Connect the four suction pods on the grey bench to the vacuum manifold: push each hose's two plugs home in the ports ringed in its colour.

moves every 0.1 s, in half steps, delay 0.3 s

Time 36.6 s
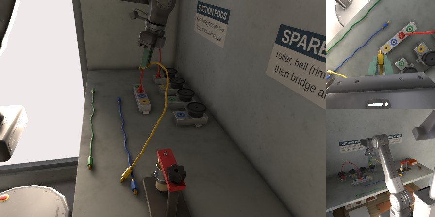C530 R488570452480598507534500594014e409490437

R563508497497468479500
R563510497499468478500
R560510501501468478500
R554512508503468477500
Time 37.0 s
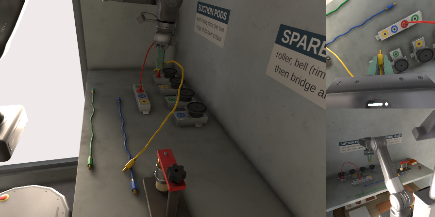C530 R502571451494600501510500599014e414494440

R548516513503468477500
R541518518504470476500
R536520525504470476500
R526522532507470477500
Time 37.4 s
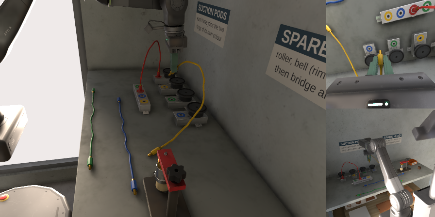C530 R515574452510599502486500599014e417498441

R518524540509470476500
R510526546511470477500
R502528552511470477500
R493532561511472477500
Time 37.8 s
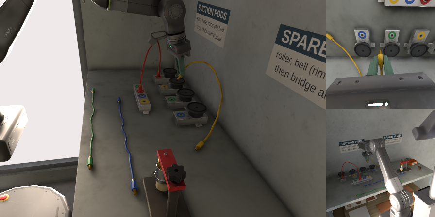C530 R522579458526596510464500593014e418499441

R485536567514472478500
R475540575517472479500
R465540582519472478500
R457542588519474480500
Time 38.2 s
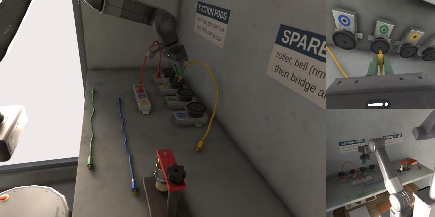C530 R522586470538589525445500583014e416497443

R451542589518476483500
R450540583517478484500
R456532571514482487500
R473518541508490494500
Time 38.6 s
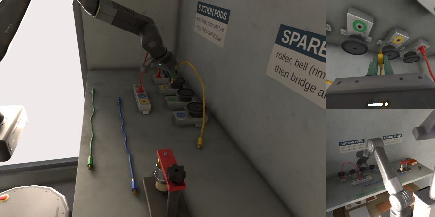C530 R515595489544578544429500571014e413496447

R489506514504496498500
hold
hold
hold
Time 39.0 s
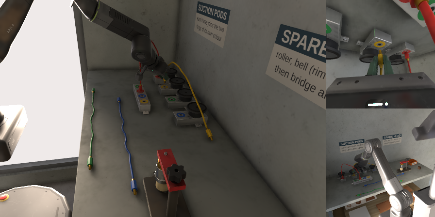C530 R508601501545571555422500563014e413497450

hold
R499508498
R498520496
R498524496
R499520498
R497520499
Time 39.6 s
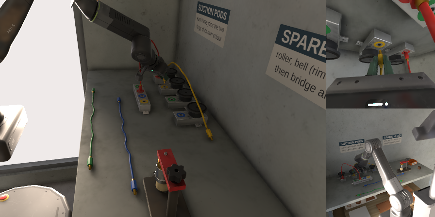C530 R508602501544571555422500563014e414498450

R497522499
R497526499
R497534499
R497538499
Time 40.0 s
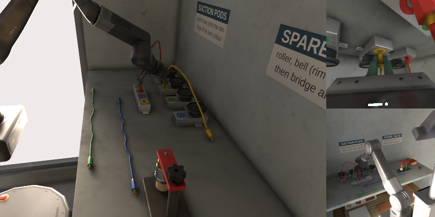C530 R508607501545571555422500563014e416500451

R498546501
R498540501
R497536499
R497516499
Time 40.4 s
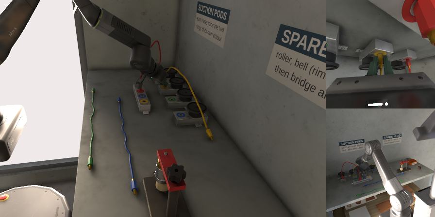C530 R508610501546569556422500563014e418502451

R497498499
R497494499
R497492499
hold
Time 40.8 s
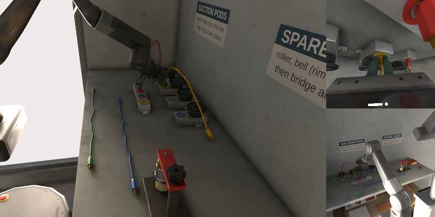C530 R508610501546569556422501563014e417502451

hold
R497492499502500499517
hold
hold
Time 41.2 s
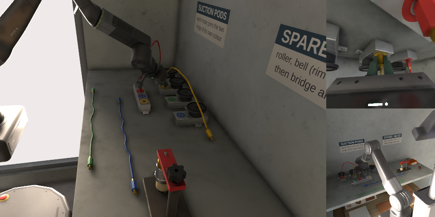C530 R508610501544571555422500563014e417501451

hold
hold
R497500497
hold
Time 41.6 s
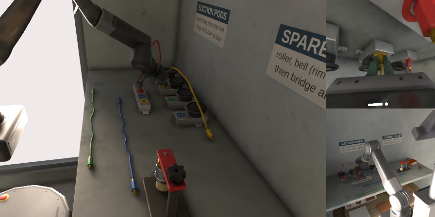C530 R508610501545571555422500563014e417501451

hold
hold
R488480484
R479464464498498501500
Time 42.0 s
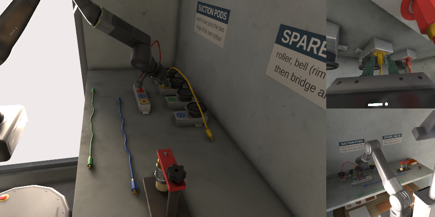C530 R508609501545570555422500563031e417501451

R489460437494488505500
R507472420487480510504
R524482409484474512500
R531490409481472511500
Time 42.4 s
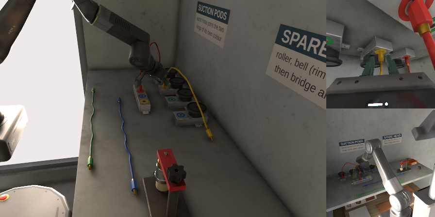C530 R506605497544571555422500563031e414497449

R532492408477472508500
R531492409476474505500
R528490408473476499500
R524488409473480495500
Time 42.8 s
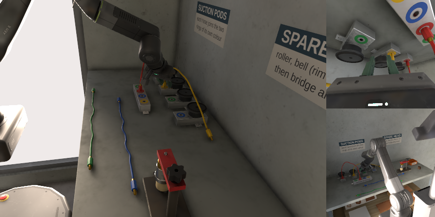C530 R510601479529580553412500548031e418498440

R518482410473484488500
R514482412471486485500
R519486416469486486500
R529494420467488486500
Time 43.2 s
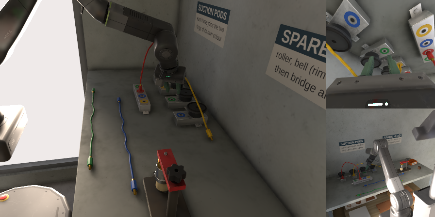C530 R516599459520589541405507530035e422501434

R539502427466488489500
R545508431468486493500
R554512435469484495500
R559516437467486495500
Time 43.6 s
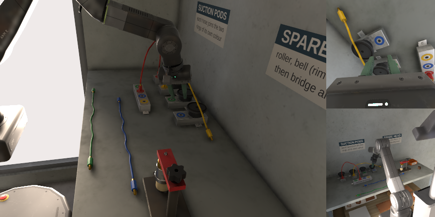C530 R521596440526594523404522517035e422500430

R560518439467486495500
R562518443467486495500
R560518448469486495500
R552516456473488495500
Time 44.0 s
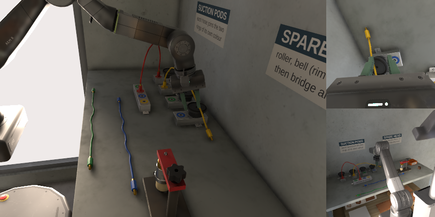C530 R533599426528596503404528500035e430509430

R530510475485492496500
R507502492
hold
hold
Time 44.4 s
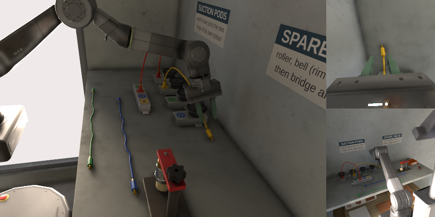C530 R546603415531594485406529484035e438523429

R495528503502498499496
R492556502503494501500
R496560500
R501544502
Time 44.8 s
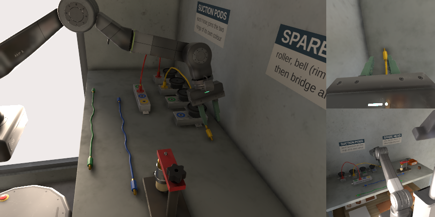C530 R547604413532593484406529482035e439524429

R501522502
R499506503
R498498501
R498498501500500500469
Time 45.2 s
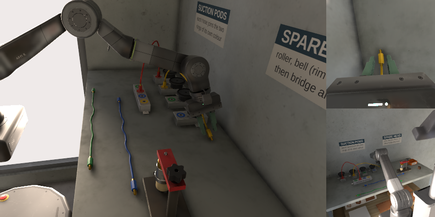C530 R547615414532594485407529479031e441528429

hold
hold
hold
hold
hold
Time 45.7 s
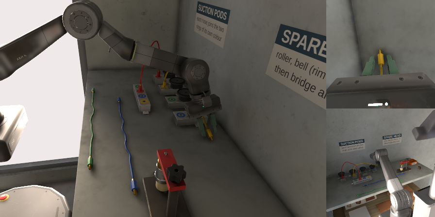C530 R547616414532594485407529479031e441529429

hold
hold
R483470501504502500500
R466446507507504501500
R443446520515512504500
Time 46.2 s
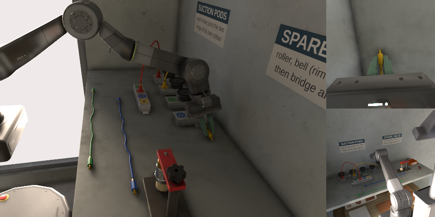C530 R547616414532594485407529479014e441529429

R426468536526518508500
R423480542529520511500
R425486543530522513500
R430488543531522514500
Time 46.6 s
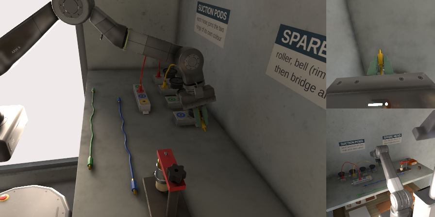C530 R538608417530595492405529488014e436519429

R432488544531520514500
R435486545530520513500
R437486545530520513500
R440486546531520510500
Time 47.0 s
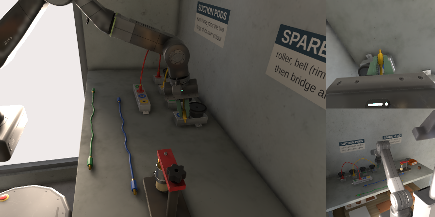C530 R523605426522597509403521509014e428507428

R443488548532522507500
R446488549531522505500
R446490549529522502500
R447492551530522497500
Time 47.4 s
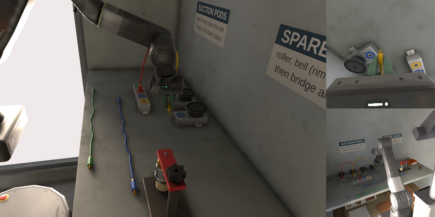C530 R510602436517594528404509528014e421499427

R445492552530524493500
R447494553528524489500
R449494552526524486500
R452496549522522485500
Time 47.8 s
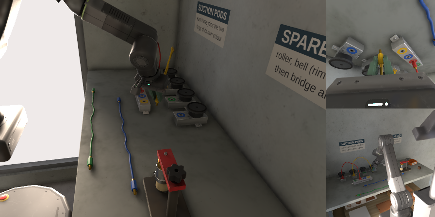C530 R498601447524586545411501545014e413491426

R457496540518518487500
R473498523512512492500
hold
hold
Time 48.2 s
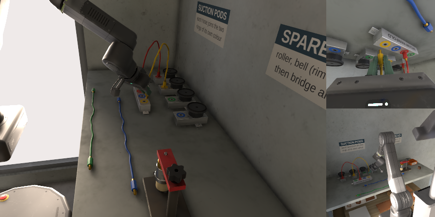C530 R488600458541574554420500560014e404485427

hold
hold
R498500501
R498510501
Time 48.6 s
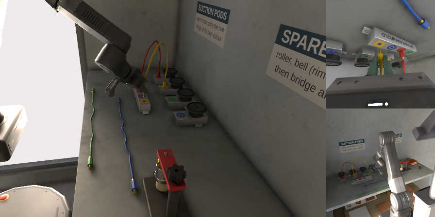C530 R486600460544571555422500563014e402483427

R498520501
R499524498
R499522498
R498520501
R497522499
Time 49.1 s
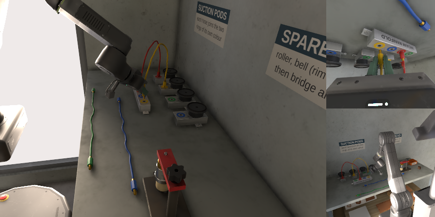C530 R486602460544571555422500563014e404484427

R498526501
R498532501500500500500
R498532501
R498540501
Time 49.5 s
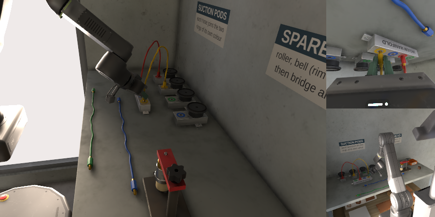C530 R486606459545570555422500563014e407486427

hold
R498528501
R498512501
R498496501
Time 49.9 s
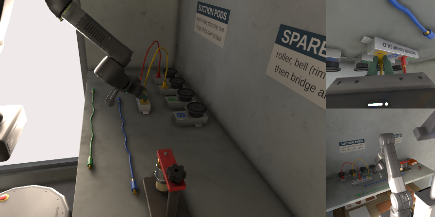C530 R486608459546568557422500563014e409488426

R498494501
hold
R498492501
hold
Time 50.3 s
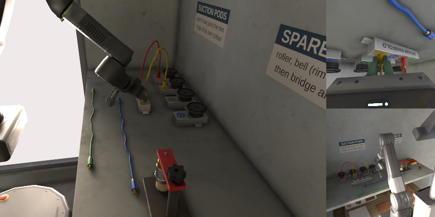C530 R486608459545570556422500563014e408488426

R497492499500500500517
hold
hold
hold
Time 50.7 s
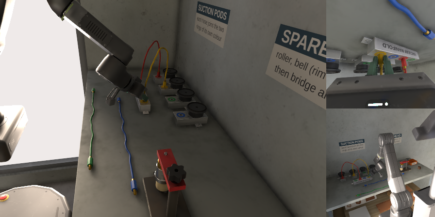C530 R486608460544571555422500563014e408487427

hold
R498502501
hold
hold
